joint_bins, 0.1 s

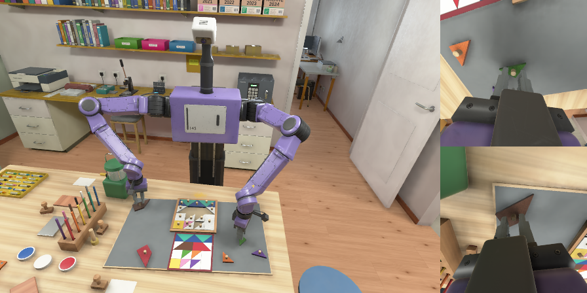R joints 117 77 13 131 -108 -58 -117, 281 -321 50, 0 0 -100, -26 97 0, 23. L joints 102 28 36 98 -70 -47 -41, 465 186 52, 0 -1 -100, -91 42 0, 23. Torso joints 805. Base. Camera 1161 67 907, -86 1 -51, -1 100 4

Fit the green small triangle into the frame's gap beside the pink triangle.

128 128 128 128 128 128 128 62 128 128 128 128 128 128 128 62 128 128 128 128
